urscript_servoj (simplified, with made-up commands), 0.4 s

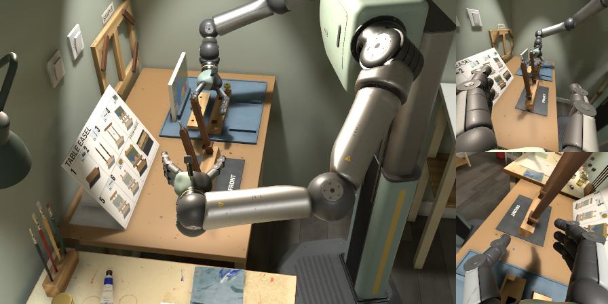R joints 18 56 -31 76 -69 30 73, 458 -284 171, 10 85 -52, 96 6 28, 74, tips 0 -47 145, 23 45 146, 0 45 146, -23 45 147. L joints 46 49 -46 70 -77 53 98, 535 188 356, -7 -99 -15, -100 7 -1, 126, tips 0 76 145, 23 -74 147, 0 -74 147, -23 -74 147. Torso joints 930. Base. Camera 540 1180 1249, -7 -75 -66, -99 12 -3
right: servoj([0.3093, 0.9782, -0.5479, 1.3268, -1.2057, 0.5220, 1.2822])
right: rq_move(105)
right: set_thumb([0.000, -0.047, 0.145])
right: set_index([0.023, 0.045, 0.146])
right: set_middle([0.000, 0.045, 0.146])
right: set_ring([-0.023, 0.045, 0.147])
left: servoj([0.7945, 0.8531, -0.8029, 1.2261, -1.3526, 0.9219, 1.7085])
left: rq_move(0)
left: set_thumb([0.000, 0.076, 0.145])
left: set_index([0.023, -0.074, 0.147])
left: set_middle([0.000, -0.074, 0.147])
left: set_ring([-0.023, -0.074, 0.147])
set_torso([0.930])
set_base([0.000, 0.000, 0.0000])

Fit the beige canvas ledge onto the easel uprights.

right: servoj([0.4319, 1.0861, -0.7072, 1.4161, -1.2160, 0.3798, 0.8582])
right: rq_move(48)
right: set_thumb([0.000, -0.061, 0.145])
right: set_index([0.023, 0.059, 0.146])
right: set_middle([0.000, 0.059, 0.147])
right: set_ring([-0.023, 0.059, 0.147])
left: servoj([0.7947, 0.8523, -0.8058, 1.2232, -1.3524, 0.9230, 1.7051])
set_torso([0.931])
set_base([0.000, 0.000, 0.0001])
